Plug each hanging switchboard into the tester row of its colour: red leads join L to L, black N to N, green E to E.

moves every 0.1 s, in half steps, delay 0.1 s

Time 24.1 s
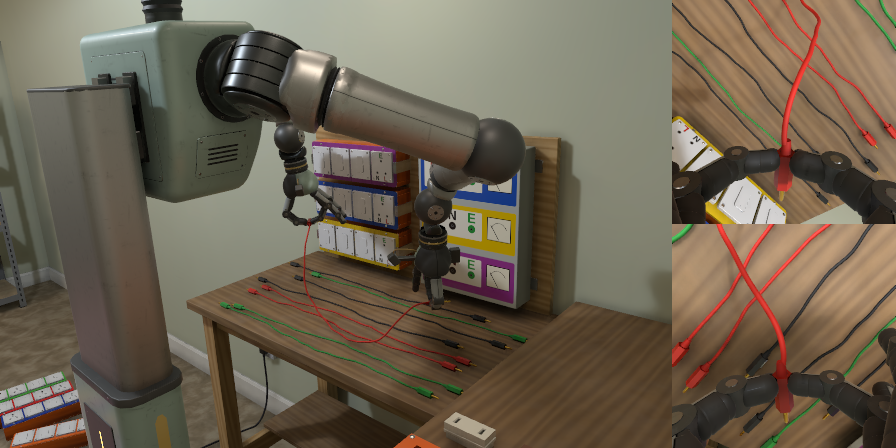C516 R547626540501599513492487599006t500487629i523578645m500510631r477578645e555529462 L479593606515599503401515506005t500513629i523412640m500490631r477411639e403502631

R499496576502466497500 L562440514502534497500t500486491i500501501m500524481r500502501e546442489
R500496577502466497500 L562444514504534498500
R499498576504466498500 L562448514504534498500t500485490i500502501m500526480r500502501
R500498574504466498500 L560452512502534497500
R498502570504466498500 L558462513501534498500t500484489i500502501m500527478r500502501
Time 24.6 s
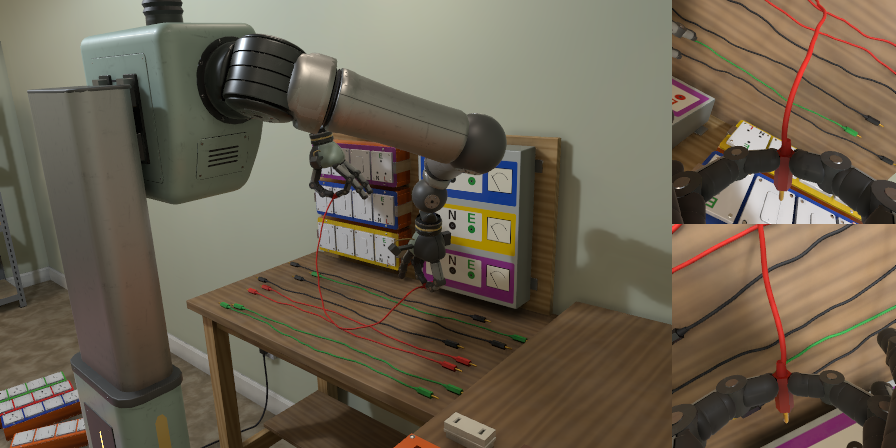C516 R547625562498599516459484590006t500487629i523577645m500510631r477578645e553529481 L497577610517599499409516539005t500513629i523414641m500490631r477414641e415489628

R497504568505466496500 L557470510502534497500
R499506566505464496500 L557476507502536497500t500483488i500502501m500528476r500502501
R500506554502470497500 L545486506504530498500
R498506543502476497500 L538494503504524498500
R496506532501484498500 L530500500501516498500t500482487i500502501m500529474r500502501
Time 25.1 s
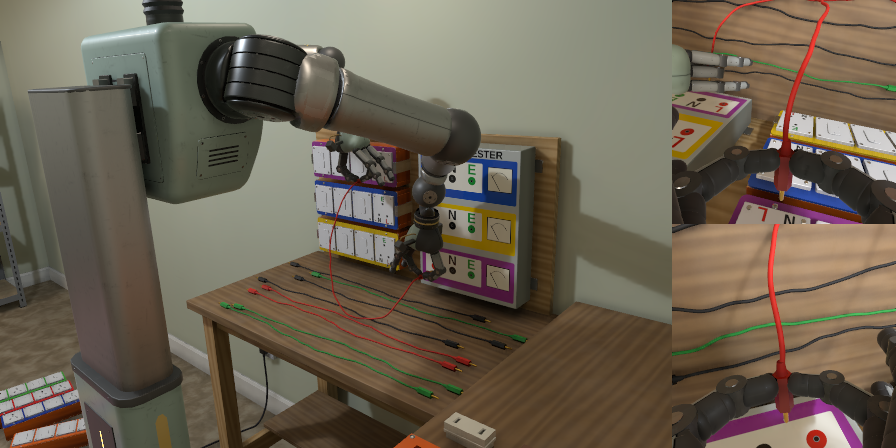C516 R547627580494598518433483572006t500487629i523577645m500510631r477578645e547528499 L513570613518598495427517566005t500513629i523416642m500490631r477416642e427485623

R498506526 L526502499
R498502516 L516502499t500481487i500502501m500530473r500502502
hold
R498498499 Lt500481486i500502501m500531471r500502501
Re494494508
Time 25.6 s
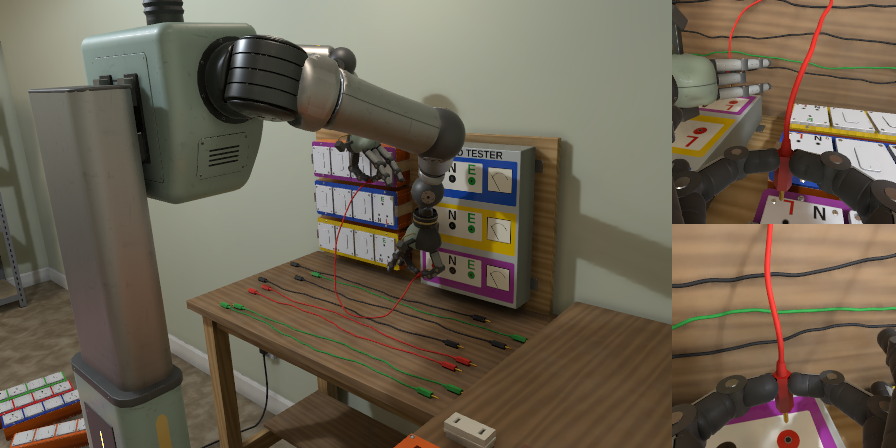C516 R547628587493598518428483567006t500487629i523577645m500510631r477578645e543528506 L519570614519598494432517571005t500513629i523418643m500490631r477417643e433485620

Lt500480485i500502501m500532470
Li500502501m500532469r500502501
hold
Lt500479484i500502501m500533468
hold
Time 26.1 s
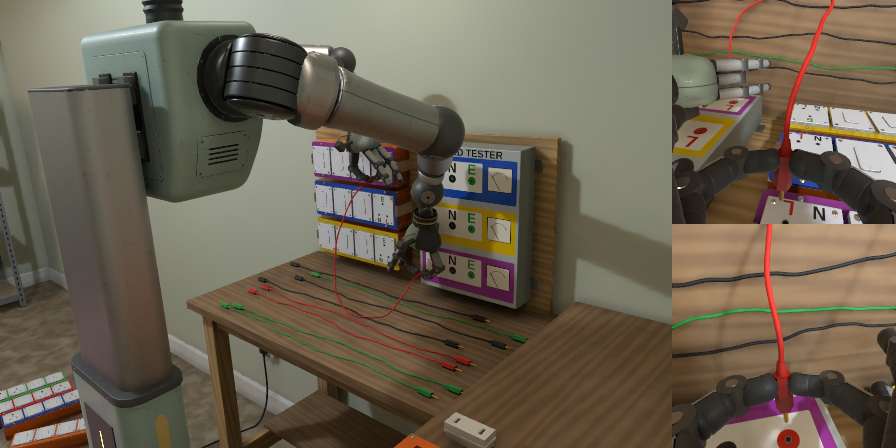C516 R547628587494598518428483567006t500487629i523577645m500510631r477578645e543527506 L518570614519598494432517571005t500513629i523420644m500490631r477421644e433485620

hold
hold
hold
R502498501 L499496504500502500500
R505500506 L502496511499502502500
R507500510500498500500 L505496514499502502500
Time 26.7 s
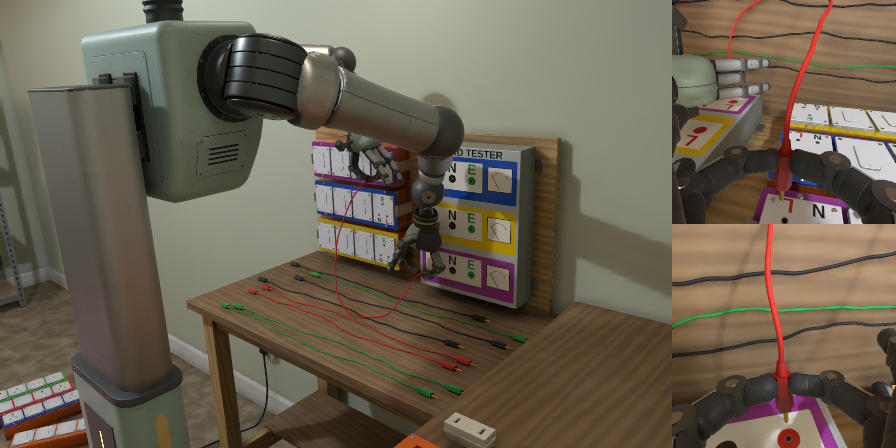C516 R547628587493598518428483567006t500487629i523577645m500510631r477578645e543527507 L519570614519598494432517571005t500513629i523422645m500490631r477421645e433485620

R509498512 L507496515
R508498509 L506496512
R508498506 L506498509500502500500
R506498505 L505498506
R505498504 L505498504500500500500
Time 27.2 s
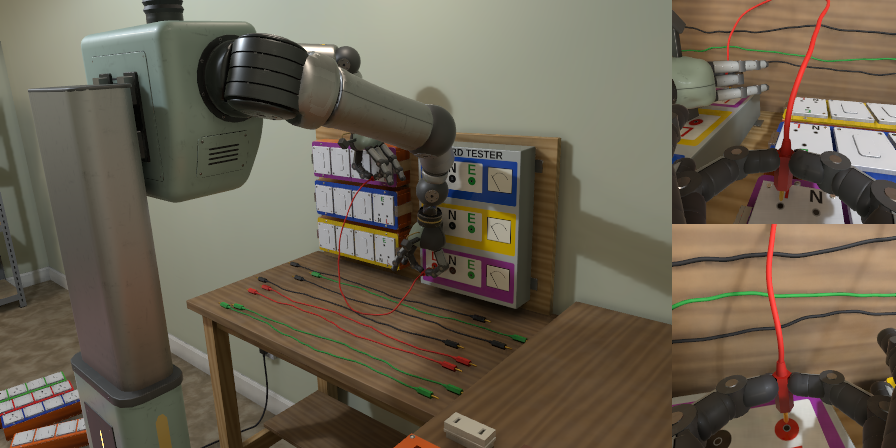C516 R550629590493598518427483566006t500487629i523577645m500510631r477578645e540527511 L521570618518598493433517573005t500513629i523422645m500490631r477421645e435485618

R505498504 L505498504
R504496505 L506498505
R505496506 L505498506
R506498505 L505498506
R505498506 L507500508
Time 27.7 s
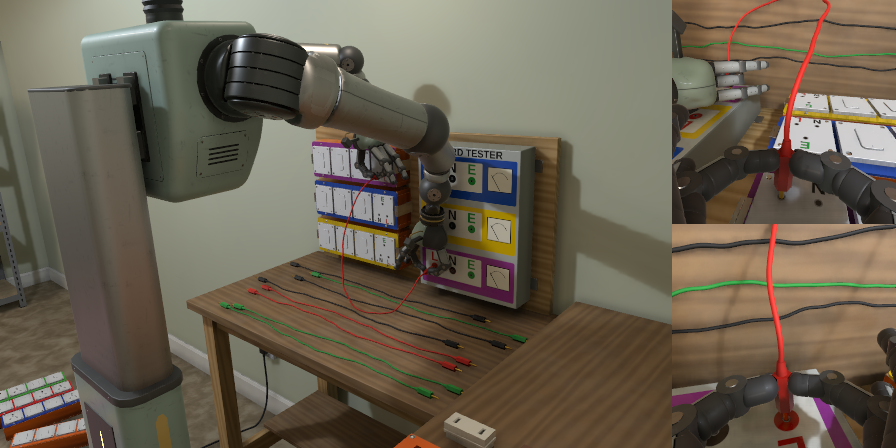C516 R552629592493598518427483566005t500487629i523577645m500510631r477578645e538526514 L523569620518598493433517572005t500513629i523422645m500490631r477421645e437485617

R508496509t500513491m500479485 L508500509
Rt500516490m500476482
Rt500518488m500473479
Rt500519486m500471475
Rt500521484m500468472
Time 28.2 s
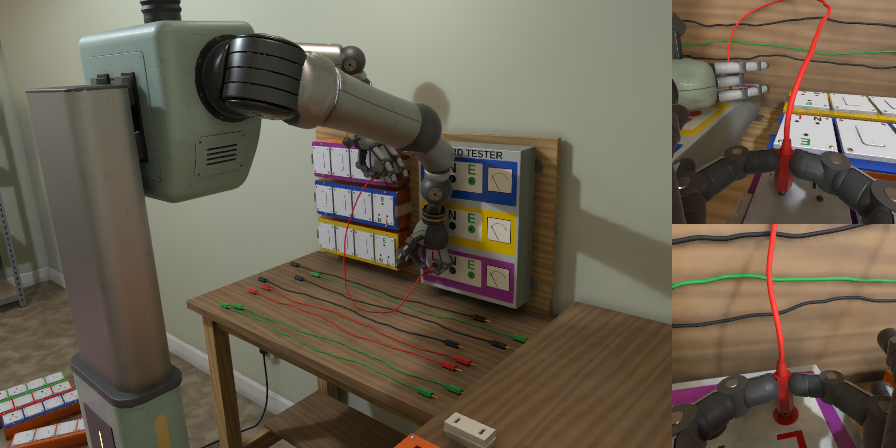C516 R553628593493598518427483566005t500487629i523577645m500510631r477578645e535526517 L524569621518598493433517572005t500513629i523422645m500490631r477421645e439485616

Rt500522483m500467470
hold
Rt500513491m500479485 Lt500488492m500522484r500501500
R501500498t500501499m500497499 L502500501t500499499m500503499r500501500
R496500495504500498500t500499500m500501500 L498500499502500497500t500501500m500500501r500499500
